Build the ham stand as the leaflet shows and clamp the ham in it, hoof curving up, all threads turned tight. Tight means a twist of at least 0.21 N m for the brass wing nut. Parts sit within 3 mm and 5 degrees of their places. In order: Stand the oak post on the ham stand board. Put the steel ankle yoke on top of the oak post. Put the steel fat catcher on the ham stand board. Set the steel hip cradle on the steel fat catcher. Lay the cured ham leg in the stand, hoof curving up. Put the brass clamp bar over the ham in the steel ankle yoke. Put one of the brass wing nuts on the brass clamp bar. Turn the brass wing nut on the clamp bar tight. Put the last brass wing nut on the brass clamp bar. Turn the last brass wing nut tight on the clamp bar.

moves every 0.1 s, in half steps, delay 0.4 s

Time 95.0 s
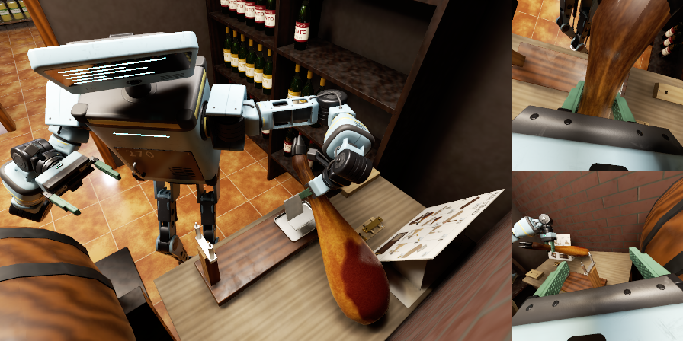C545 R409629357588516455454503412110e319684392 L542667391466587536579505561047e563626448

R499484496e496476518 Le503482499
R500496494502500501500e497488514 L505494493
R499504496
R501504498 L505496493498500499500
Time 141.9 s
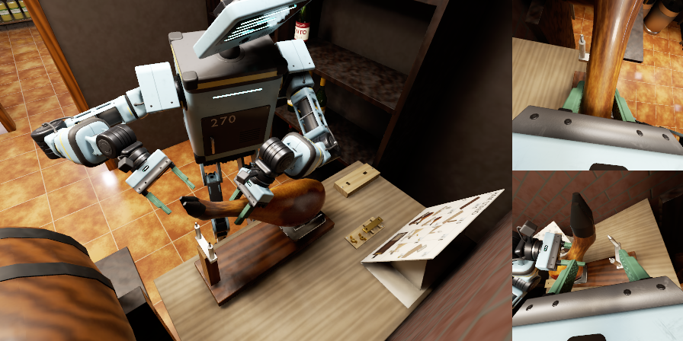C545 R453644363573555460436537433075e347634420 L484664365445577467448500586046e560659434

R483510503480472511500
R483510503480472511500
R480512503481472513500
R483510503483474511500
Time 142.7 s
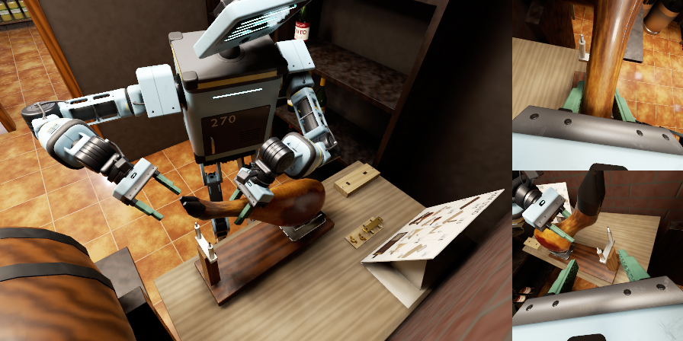C545 R445649363577559477467505406075e344623426 L484664365445577467448500586046e560659434

hold
hold
hold
hold
L497510497506498494500
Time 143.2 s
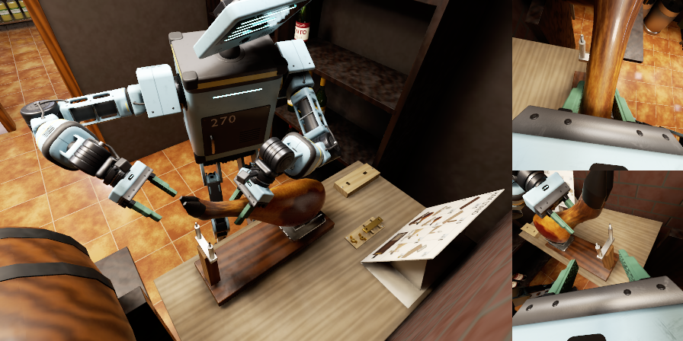C545 R443650363577560479473500404075e344623426 L484664365445577467448500586046e560659434

L487528490510498487500
R499500501 L483540486513498485500
L483540486511498486500
L483538486511500486500
L483536486511500486500
L485530490510500487500
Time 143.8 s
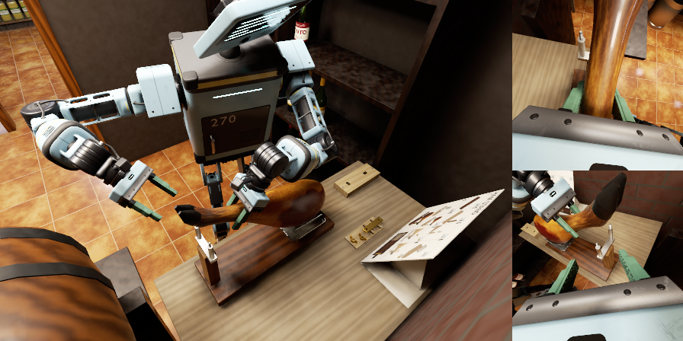C545 R443650363577560479473500404075e343623426 L481670363451582471448499586046e555657432

L486524491509500489500
L487516493507500490500
L489510494504500493500
L490506496504500496500
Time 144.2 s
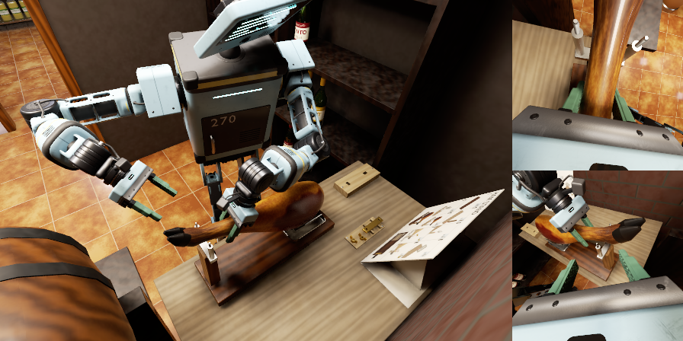C545 R443650363577560479473500404075e344622426 L477680360460589478448498585046e547654429

L490504496504500496500
hold
R497502497500498500500 L490502496
hold
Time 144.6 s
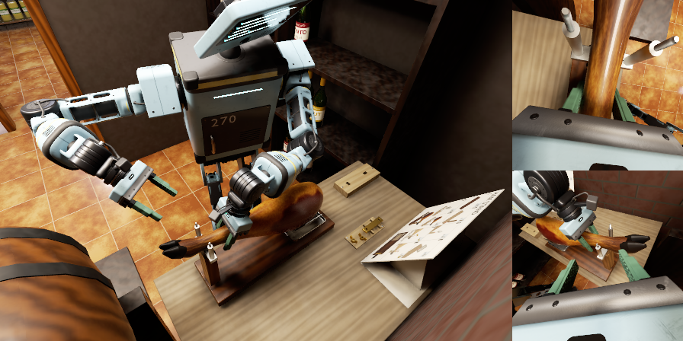C545 R444649364577560479473500404075e344622426 L476686359465592481447498585046e542652428

hold
hold
hold
hold
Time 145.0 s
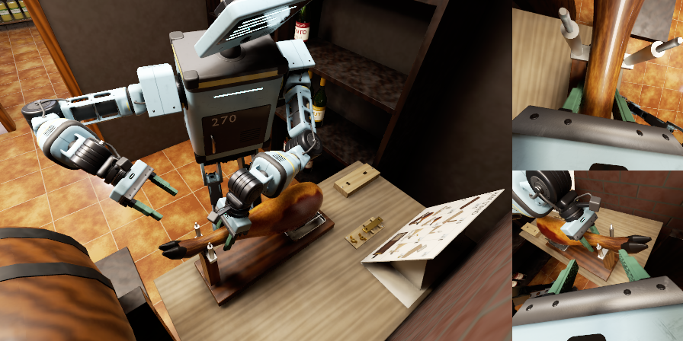C545 R444649364577561480474500403075e344623426 L476686359466592482447498585046e541652428

R503498497507510496500 L494490500499500504500
R510494499513520493500 L501474504496500507500
R516488499516526490500 L508458509493502510500e527510507
R518486502517528489500 L514442514493502513500
R518488502519528487500 L520438517490502515500
R518490502519528487500 L521438519490502515500
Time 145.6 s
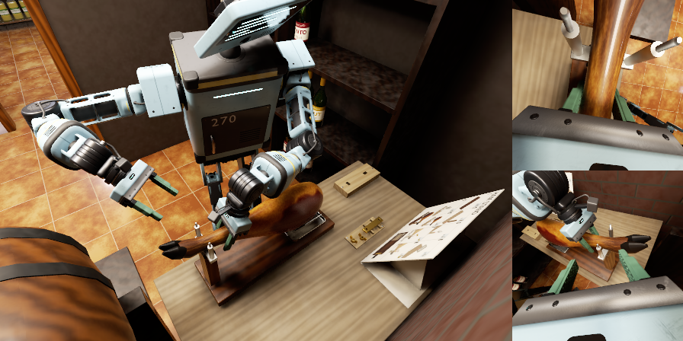C545 R445649363577560477467506406075e344623426 L476685359465591480447498585046e543653428

R518490502520528489500 L524442519490502515500
R518488502520528489500 L527444519490500515500
R518488502520528489500 L527448519491500514500
R518490502520528489500 L525458517494500511500
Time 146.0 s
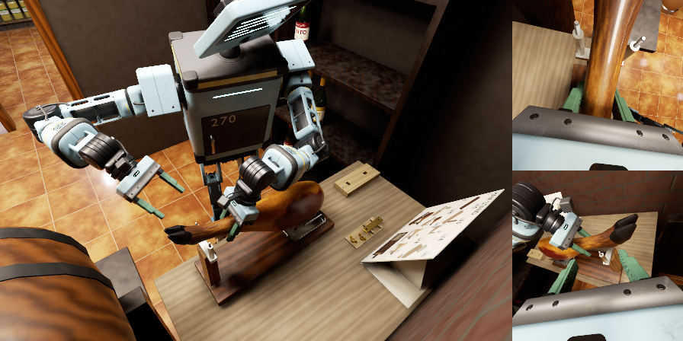C545 R449646363576557468450521416075e344627424 L479674362455585474448499585046e552656431

R518490502520528489500 L517474511497500506500
R517490500519528487500
R518488502519528487500 L506496503
R518488502520530489500
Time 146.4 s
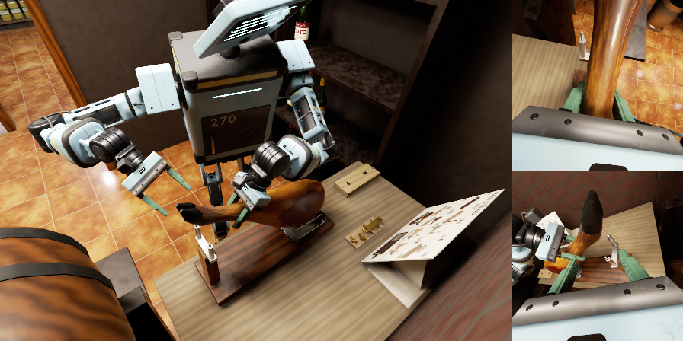C545 R453644363573556461436537433075e347634420 L484664365446578468448500585046e560658434

R518488502520530489500
R518490502520528489500
R517490503518528490500
R518490504518528490500
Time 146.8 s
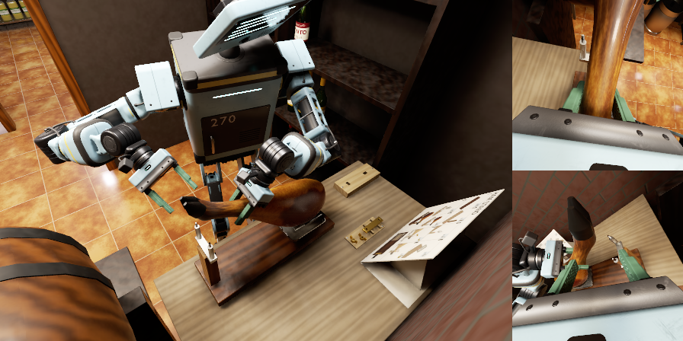C545 R457641363568556452427553457075e352641414 L484664365446577467448500585046e560658434

R518490504519528487500
R518490502519528487500
R518490502520528489500
R517490503518526490500
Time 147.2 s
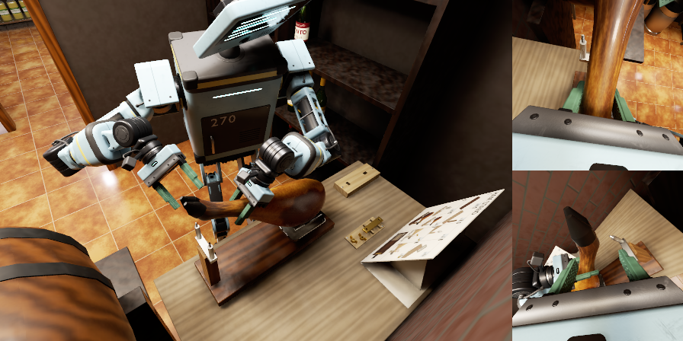C545 R460640363562558447425562478075e361646407 L484664365446577467448500585046e560658434

R514492503516524490500
R514496500513520493500
R520510489507510496500
R527526476
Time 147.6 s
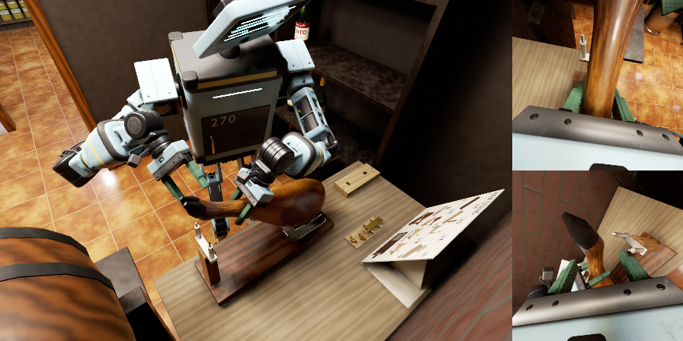C545 R464638363556560443428570503075e370648399 L485663365446577467448500585046e560658434

R531536469500500500500
R534536466
R533534468
R529534469
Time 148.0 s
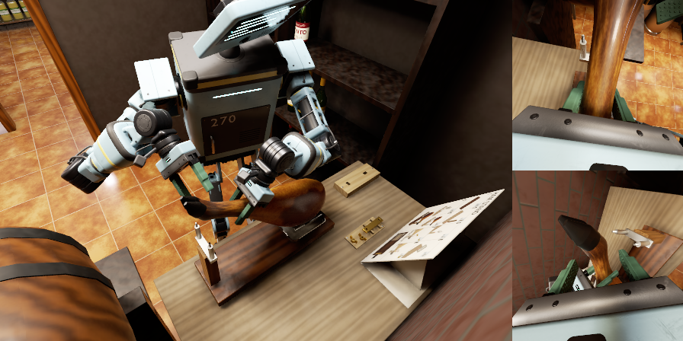C545 R468640361553562442432572514075e377651395 L485663365446577467448500585046e560658434

R524528476
R519520482
R511510492
R504502499
